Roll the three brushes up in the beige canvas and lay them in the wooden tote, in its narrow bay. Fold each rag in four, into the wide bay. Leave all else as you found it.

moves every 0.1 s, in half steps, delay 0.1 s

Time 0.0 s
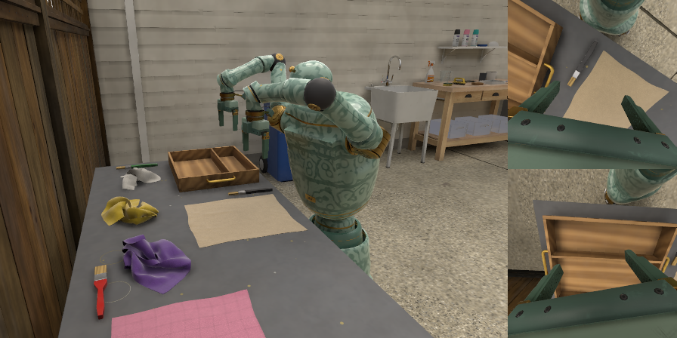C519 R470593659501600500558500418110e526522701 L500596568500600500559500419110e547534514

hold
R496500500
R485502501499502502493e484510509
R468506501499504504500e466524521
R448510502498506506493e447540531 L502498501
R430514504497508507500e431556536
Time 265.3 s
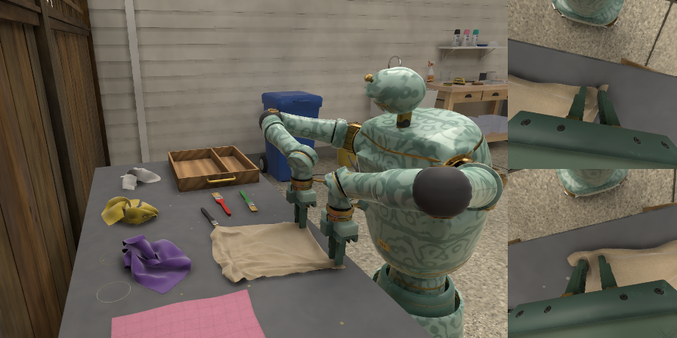C519 R536636506500600500533500406024e515566574 L554636456500600500533500405024e581559393

R497466503500498500504 L499464497500500500503
R488462508499494502500 L498460495
R477466517500488500500 L496462494
R465476525500478500500 L495470492
R456486532500470500504 L491480490
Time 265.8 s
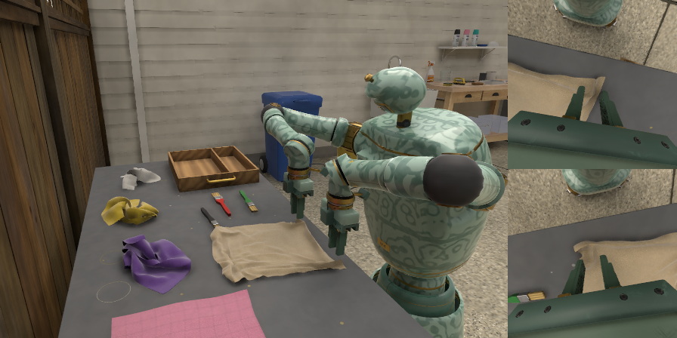C519 R533628508500600500539499408028e517563577 L553627455500600500533500405027e584554392

R447494538500464500500 L490486488
R444498541500462500500e509532548 L489490489
R444498541501462503500 L489490489
R446498542501462503500 L490490488
R444498541501462503500 L490490488
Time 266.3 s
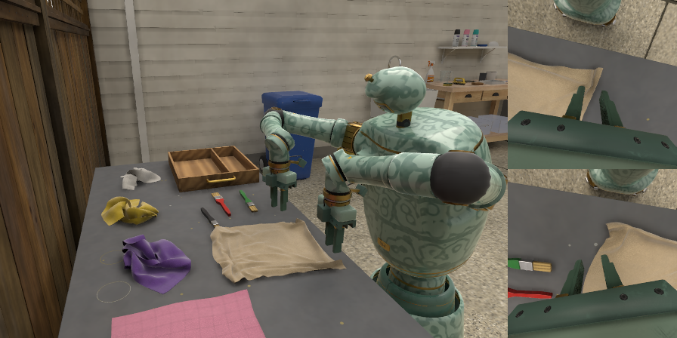C519 R517627519500600500570499428032e520569591 L550624451500600500533500405027e587553391

R444498541500462500504 L492490488
R443500543500462500500 L492490488
R443498543499460502500 L490490488
R444498541501460503500 L490490488
R444498541501462503503 L490490488
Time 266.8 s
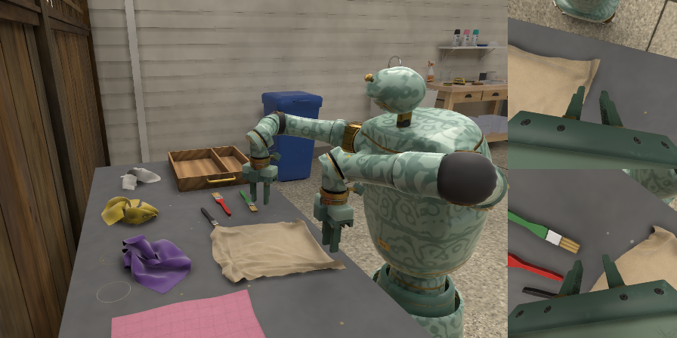C519 R502626529501600499590499457036e523574599 L547622448500600500533500405027e588552390

R443498543501462503500 L490490488
R444498541499462502500 L489492489
R444498541500462500500 L489492489
R444498541502460501503 L490490488
R444498541501460503500 L492490488
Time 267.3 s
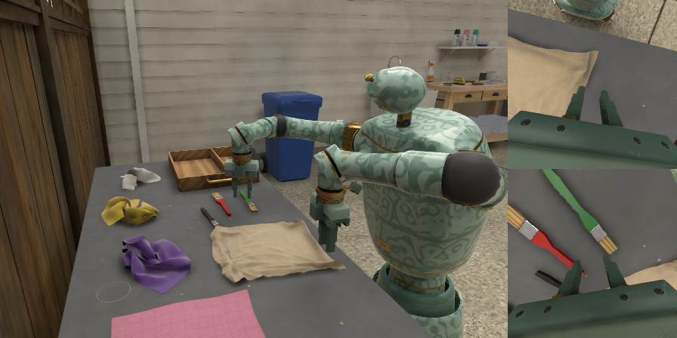C519 R488626539501600500599499487042e524577601 L544620445500600500532500405027e589552390

R444498541499462502500 L492490488
R446500542499462502500 L490490488
R447502540501464503500 L488490487
R455508534501468503500 L487492484
R463514531501474503503 L485494484
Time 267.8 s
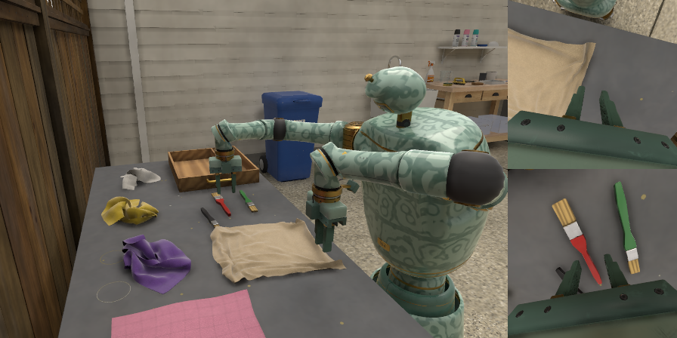C519 R473626549501600500598499521042e523580601 L542617441500600500533500405027e590552389

R474520524499480502500 L483498483
R485522518500488500500 L485498484
R491520512502494501500 L488498487
R495512507501496503500 L493498491
R499504504
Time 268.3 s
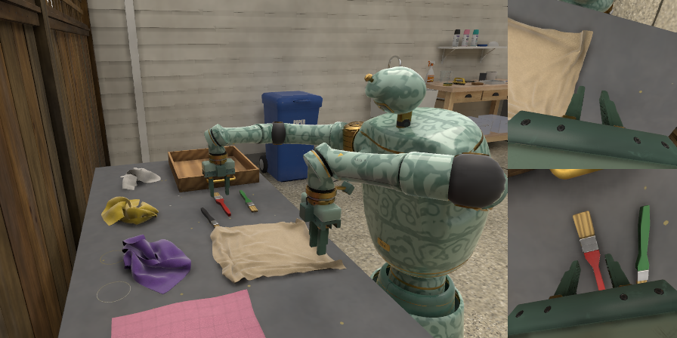C519 R468632554501600500594499534045e523584600 L538617437500600500533500405027e590553388

hold
R502498501500500500500
L500500500
hold
R500504500
R503510499500500500497
R503518499
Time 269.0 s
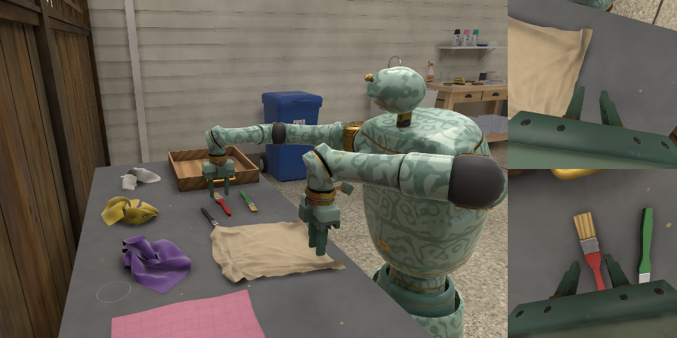C519 R468633554500600500594500535042e523585600 L537617437500600500533500405027e590553388

R502522501
R502522501
R502516501
hold
hold
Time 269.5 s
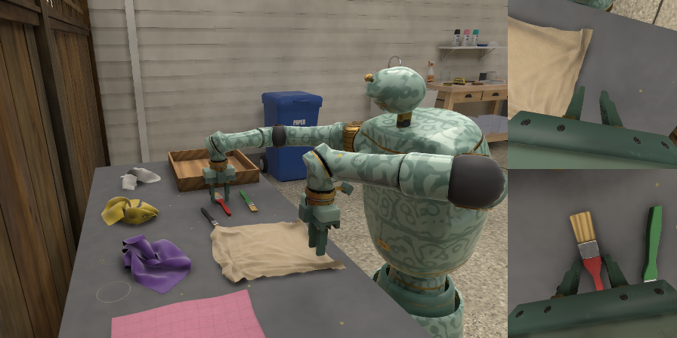C519 R468638554501600500594499535042e523587600 L537617437500600500533500405027e590553388

hold
R502498501500500500495
hold
R502498501500500500495
R500500500500500500495
R500500500500500500495
